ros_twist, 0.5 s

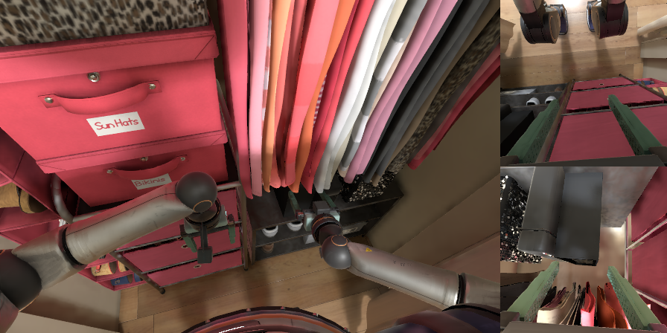R 444 -266 251, 89 -13 -45, 14 99 0, 79. L 347 16 291, 0 0 -100, 0 100 0, 80. Camera 113 -18 867, 60 -14 -79, -24 -97 0

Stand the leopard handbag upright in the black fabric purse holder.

right_twist: {linear: {x: -0.067, y: 0.014, z: -0.002}, angular: {x: 0.02, y: 0.12, z: -0.10}}
right_gripper: {position: 0.079}
left_twist: {linear: {x: 0.000, y: 0.000, z: 0.000}, angular: {x: 0.00, y: 0.00, z: 0.00}}
left_gripper: {position: 0.080}
